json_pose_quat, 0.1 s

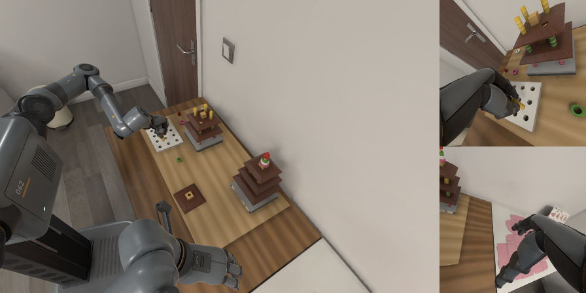R 561 -340 1095, 0 -1 -100, 96 -30 1, 96, tips 17 -13 122, 29 106 123, 6 107 125, -18 107 121. L 470 283 908, 0 2 -100, -49 -87 -2, 6, tips 16 -36 124, 25 -60 125, 6 -57 125, -13 -40 64. Base. Camera 530 -440 1664, 19 61 -77, 97 -24 5
{"right": {"position": [0.561, -0.340, 1.095], "rotation": [0.005, 0.805, 0.593, -0.002], "gripper": 0.096, "thumb": [0.017, -0.013, 0.122], "index": [0.029, 0.106, 0.123], "middle": [0.006, 0.107, 0.125], "ring": [-0.018, 0.107, 0.121]}, "left": {"position": [0.470, 0.283, 0.908], "rotation": [0.009, -0.967, 0.254, 0.001], "gripper": 0.006, "thumb": [0.016, -0.036, 0.124], "index": [0.025, -0.060, 0.125], "middle": [0.006, -0.057, 0.125], "ring": [-0.013, -0.040, 0.064]}, "base": [0.000, 0.000, 0.000]}

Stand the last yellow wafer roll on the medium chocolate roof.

{"right": {"position": [0.561, -0.341, 1.095]}, "left": {"position": [0.506, 0.281, 0.947], "rotation": [0.009, -0.965, 0.262, 0.001], "gripper": 0.000, "thumb": [0.018, -0.041, 0.123], "index": [0.025, -0.057, 0.124], "middle": [0.006, -0.056, 0.124], "ring": [-0.013, -0.041, 0.062]}}
